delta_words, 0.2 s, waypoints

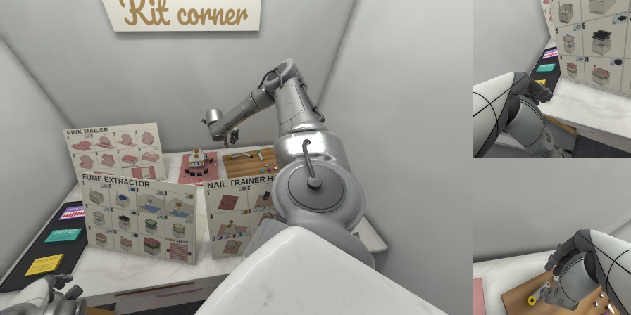R -39 545 742, 0 100 0, 65 -1 76, 28, tips 15 28 134, 25 72 135, 7 73 135, -11 44 71. L -411 528 58, 0 100 0, 79 0 -61, 104, tips 9 10 133, 25 -112 135, 6 -113 135, -11 -113 131. Base. Head -53 41. Camera 661, 0 66 75, 100 0 0

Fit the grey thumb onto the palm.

R right 54 down 3 near 1 ccw 5 open 1t500500500i500501500m500500501r500500500 L right 0 B500500500 E501500
